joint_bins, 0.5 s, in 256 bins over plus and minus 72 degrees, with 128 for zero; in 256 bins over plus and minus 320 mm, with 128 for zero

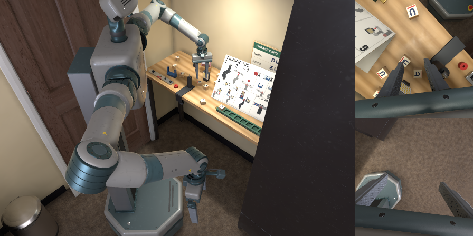R joints 2 109 -30 132 81 -54 56, 357 -506 285, 8 -2 -100, -26 -96 0, 128. L joints 46 80 -76 106 78 -61 -56, 429 522 121, 1 -7 -100, -99 -12 0, 50. Torso joints 890. Base. Camera 316 -1027 1249, -3 71 -70, 100 0 -4

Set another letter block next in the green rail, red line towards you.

128 128 128 128 128 128 128 255 121 125 126 112 133 138 107 99 128 128 128 128
